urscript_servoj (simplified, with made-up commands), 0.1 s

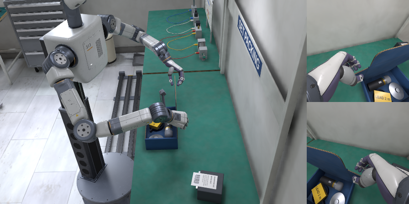R joints 45 31 -46 84 74 -61 22, 592 -70 1038, -31 50 -81, 91 39 -11, 20, tips 15 30 124, 21 65 125, 4 65 125, -12 64 122, -28 66 109. L joints 4 57 -21 126 38 -56 78, 477 221 1038, 11 -58 -81, -94 -34 11, 20, tips 15 -29 124, 21 -64 125, 4 -63 125, -12 -64 122, -27 -66 109. Torso joints 861. Base. Camera 994 -1134 2064, -35 70 -62, 92 39 -7
right: servoj([0.7857, 0.5412, -0.8073, 1.4689, 1.2887, -1.0673, 0.3778])
right: rq_move(202)
right: set_thumb([0.015, 0.030, 0.124])
right: set_index([0.021, 0.065, 0.125])
right: set_middle([0.004, 0.065, 0.125])
right: set_ring([-0.012, 0.064, 0.122])
right: set_little([-0.028, 0.066, 0.109])
left: servoj([0.0655, 0.9888, -0.3645, 2.1948, 0.6632, -0.9738, 1.3686])
left: rq_move(202)
left: set_thumb([0.015, -0.029, 0.124])
left: set_index([0.021, -0.064, 0.125])
left: set_middle([0.004, -0.063, 0.125])
left: set_ring([-0.012, -0.064, 0.122])
left: set_little([-0.027, -0.066, 0.109])
set_torso([0.861])
set_base([0.000, 0.000, 0.0000])

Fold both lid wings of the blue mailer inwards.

right: servoj([0.7617, 0.5314, -0.8172, 1.4746, 1.2657, -1.0421, 0.3844])
right: rq_move(220)
right: set_thumb([0.015, 0.033, 0.124])
right: set_index([0.021, 0.061, 0.125])
right: set_middle([0.004, 0.062, 0.125])
right: set_ring([-0.012, 0.059, 0.122])
right: set_little([-0.028, 0.061, 0.109])
left: servoj([0.0668, 0.9453, -0.3931, 2.1778, 0.6134, -0.9738, 1.3683])
left: rq_move(223)
left: set_thumb([0.015, -0.033, 0.124])
left: set_index([0.021, -0.060, 0.125])
left: set_middle([0.004, -0.058, 0.125])
left: set_ring([-0.012, -0.059, 0.122])
left: set_little([-0.027, -0.061, 0.109])
set_base([0.000, 0.000, -0.0002])
